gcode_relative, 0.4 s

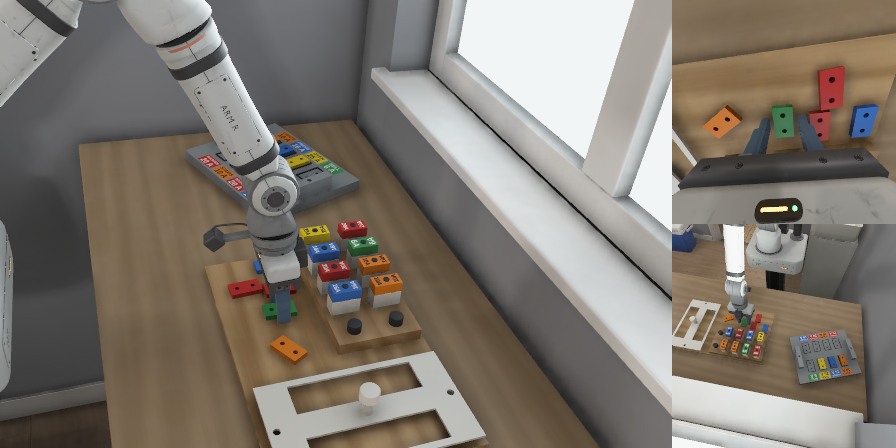R 556 -21 23, 9 0 -100, 3 100 0, 40. Camera 309 -837 776, 31 76 -57, 94 -32 7

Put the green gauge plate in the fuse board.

G91 G1 X-0.7 Y0.0 Z-0.5 A0.0 B0.0 C0.0 S36.1
